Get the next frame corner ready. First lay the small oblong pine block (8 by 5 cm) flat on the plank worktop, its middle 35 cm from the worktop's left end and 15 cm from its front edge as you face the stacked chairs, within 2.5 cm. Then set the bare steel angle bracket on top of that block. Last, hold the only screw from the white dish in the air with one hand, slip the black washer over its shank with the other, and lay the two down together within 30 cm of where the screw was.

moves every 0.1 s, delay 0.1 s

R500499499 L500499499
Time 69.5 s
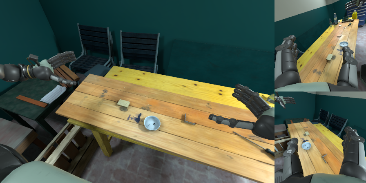C545 R575582316442515580577478560126t500425645i523574647m500574647r477574647e623604190 L423583371596509527522539411126t500576645i523426647m500426647r477426647e364581273

R501497499 L500496499
R501490498e500491500 L501490498e500491500
R501482498e500482500 L501482498e500482500
R500476498e501477501 L500475498e500477501
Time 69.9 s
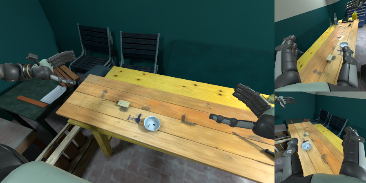C545 R575581315442516580577478560126t500425645i523574647m500574647r477574647e623604190 L423583371596509527522539411126t500576645i523426647m500426647r477426647e364581273

R500475499e502477502 L500474498e500478501
R500476499e501478502 L501475499e500478501
R501478499e500479501 L501477499e500479501
R501480499e499480500 L500480499e500479500
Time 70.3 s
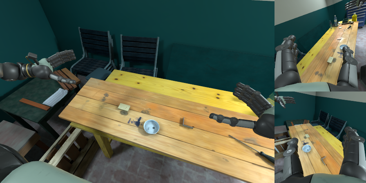C545 R575580316442516580577478560126t500425645i523574647m500574647r477574647e624604191 L423582371596509527522539411126t500576645i523426647m500426647r477426647e364582273

R501486498e497483498 L500485499e500480500
R500494498e498491498
hold
hold
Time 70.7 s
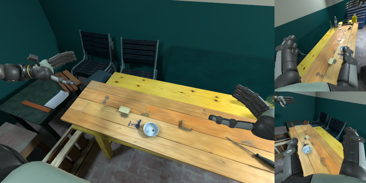C545 R575582316442516580577479560126t500425645i523574647m500574647r477574647e623604190 L423584371596509527522539411126t500576645i523426647m500426647r477426647e364581274

R501498499
hold
hold
Li500495498r500495498
Li500485492r500485492
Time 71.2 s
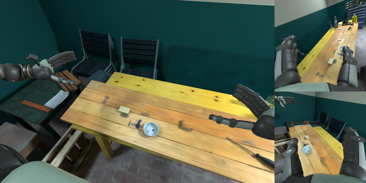C545 R575582316442516580577478560126t500425645i523574647m500574647r477574647e623604190 L423583371596509527522539411126t500576645i523425646m500426647r477425646e364581273

Li500481490r500481490
Li500478486r500478486
hold
Li500490492r500490492
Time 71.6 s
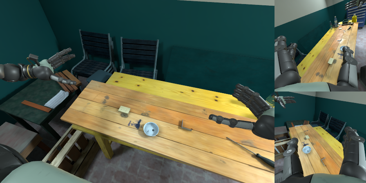C545 R575582316442516580577478560126t500425645i523574647m500574647r477574647e623604190 L423583371596509527522539411126t500576645i523402633m500426647r477402633e364581273

hold
hold
hold
L501500498501500500500
L503501499502500501500
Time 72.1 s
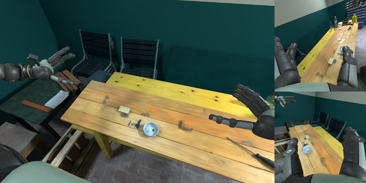C545 R575582316442516580577478560126t500425645i523574647m500574647r477574647e623604190 L423583371596509527522539411126t500576645i523398629m500426647r477398629e364581273

L505504500503501502500
L507506501505501503500e502501504
L509508501507501504500e503505504
L511510501509502505500e503504505
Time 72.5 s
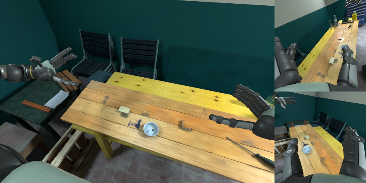C545 R575582316442516580577478560126t500425645i523574647m500574647r477574647e623604190 L424586372596510527520544412126t500576645i523398629m500426647r477398629e365582274

L513512502511502506500e503505506
L515514502512503506500e504505507
L518517502514504507500e505505508
L521518502516504508500e505506509
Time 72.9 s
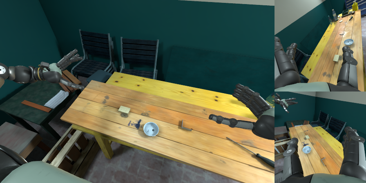C545 R575582316442516580577479560126t500425645i523574647m500574647r477574647e623604190 L430591373596514525513558420126t500576645i523398629m500426647r477398629e366584276

L523519502517505509500e506506509
L525520501519506510500e507507511
L528521501520507511500e508507512
L530522500522508511500e507506513
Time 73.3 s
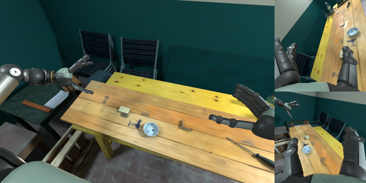C545 R575582316442516580577478560126t500425645i523574647m500574647r477574647e623604190 L442602375595522522495580441126t500576645i523398629m500426647r477398629e370588282

L531522500524510512500e508505514
L533523499525512512500e510505516
L534523498526513513500e511505517
L534523496528514513500e511504517
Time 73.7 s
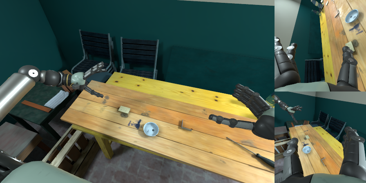C545 R575582316442516580577479560126t500425645i523574647m500574647r477574647e623604190 L456612375594531516473593475126t500576645i523397629m500426647r477398629e374590288

L534522495529516513500e511502517
L535522494531518514500e511501519
L534521493531519514500
L532520493531521514500
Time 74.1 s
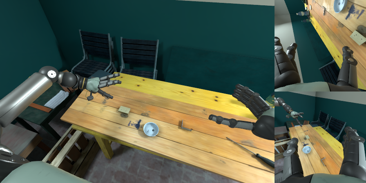C545 R575582315442516580577479560126t500425645i523574647m500574647r477574647e623604190 L471623373589544510454585526126t500576645i523397629m500426647r477397629e378590296

L530520492532523514500e513496521
L528520492532524514500e512494519
L525519491532526514500e513493520
L522518491532527514500e513492520
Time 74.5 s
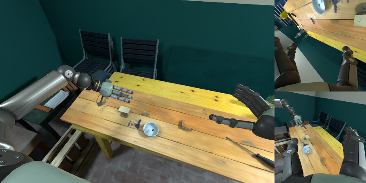C545 R575582315442516580577479560126t500425645i523574647m500574647r477574647e623604190 L482631370582557506456555571126t500576645i523397629m500426647r477397629e382589303

L519518492532528514500e513491519
L516517493532529514500e513490519
L512516494531530515500e513488519
L507515496529530516500e512486518
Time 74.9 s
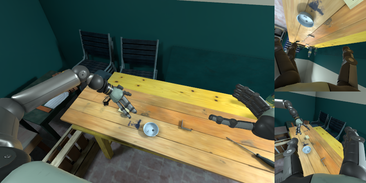C545 R575582315442515580577478560126t500425645i523574647m500574647r477574647e622604190 L491640367570571505487506599126t500576645i523397629m500426647r477397629e388585311

L504514497528531516500e512486517
L501513498527531516500e511486515
L497511500525530516500e510484514
L494509502524530516500e509483513
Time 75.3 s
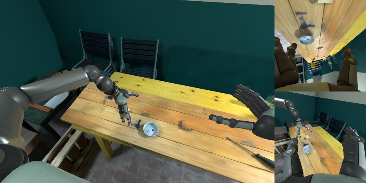C545 R575582315442515580577479560126t500425645i523574647m500574647r477574647e622604190 L492648367552585511541464584126t500576645i523397629m500426647r477397629e393577319

L492508503522529516500e508484511
L490506504520528516500e508484510
L488505505518526516500e507484509
L486504506517525516500e508483509
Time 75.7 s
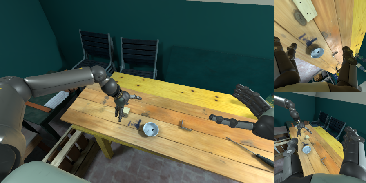C545 R575582315442515580577478560126t500425645i523574647m500574647r477574647e622604190 L489651369539590519576457549126t500576645i523397629m500426647r477397629e395572322

L485502507515524516500e508485508
L485500507513522515500e506487506
L484500507512520515500e504487505
L485499507510517513500e506486505
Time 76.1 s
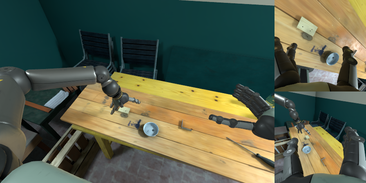C545 R575582315442515580577479560126t500425645i523574647m500574647r477574647e622604190 L481652372524593529596473505126t500576645i523397629m500426647r477397629e398563325

L486498506509516512500e505487504
L488498505508514511500e504491503
L489498505507512510500e503494502
L490497504505509508500e503493502
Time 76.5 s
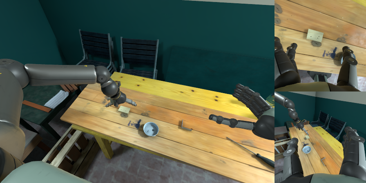C545 R575582315442515580577479560126t500425645i523574647m500574647r477574647e622603190 L475652376515592537598492480126t500576645i523397629m500426647r477397629e399559326

L491498503504507507500e502493503
L493498502503505505500
L496498501502503503500
L498499500
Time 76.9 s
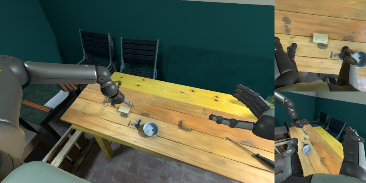C545 R575582315442515580577479560126t500425645i523574647m500574647r477574647e622604190 L472651378511591541595502470126t500576645i523397629m500426647r477397629e399557327

hold
hold
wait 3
L499499498
hold
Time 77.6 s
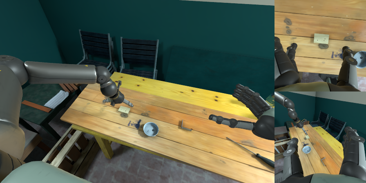C545 R575582315442515580577479560126t500425645i523574647m500574647r477574647e622604190 L472651378510591541595503470126t500576645i523397629m500426647r477397629e399557327

hold
hold
L500503500
L501508501500501500500t500498500m500502500
L502517503t500495500m500505500
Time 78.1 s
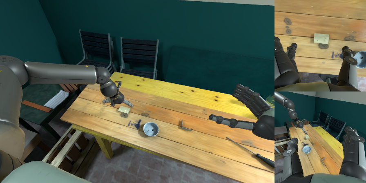C545 R575582315442515580577479560126t500425645i523574647m500574647r477574647e622604190 L472653378510591541595503469126t500575645i523397629m500426647r477397629e399558327

L502525504t500492500m500508500
L503531505t500490500m500510500
L503534507t500490500m500511500
L503535507t500491500m500510500
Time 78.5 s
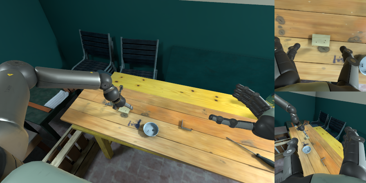C545 R575582315442516580577479560126t500425645i523574647m500574647r477574647e622604190 L474666381510591541595503469109t500565645i523397629m500438647r477397629e404564329

L503531507t500493500m500504500
L503524506m500499500
L502517504t500502500i500501501m500506500r500501501
L501511503t500504499i500499500m500501500r500499500
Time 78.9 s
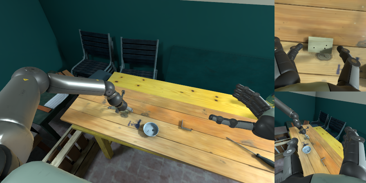C545 R575582315442516580577479560126t500425645i523574647m500574647r477574647e622604190 L475677384510591541595503469099t500559646i523397629m500443647r477398629e409570330

L500505501t500501499m500502500
L500501500t500497500
Lt500494500i500502501m500509500r500502501
Lt500488501i500504503m500517500r500504503
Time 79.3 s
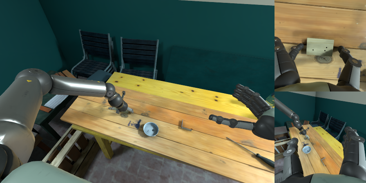C545 R575582315442515580577479560126t500425645i523574647m500574647r477574647e622604190 L475679384511591541595503469096t500560645i523398630m500446647r477398630e409571330

Lt500488501i500507506m500517500r500507506
Lt500484501i500507505m500518499r500507505
Lt500482500i500505504m500517498r500505504
Lt500482499i500504503m500516497r500504503
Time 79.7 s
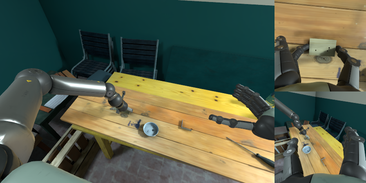C545 R575582315442515580577479560126t500425645i523574647m500574647r477574647e622604190 L475678385511590541595502469072t500552646i523407637m500462647r477407637e409571330

Lt500481498i500505503m500517496r500505503
L498497499i500503502m500519496r500503502
L498492499e501493502
L497483499t500485499i500503501r500503501
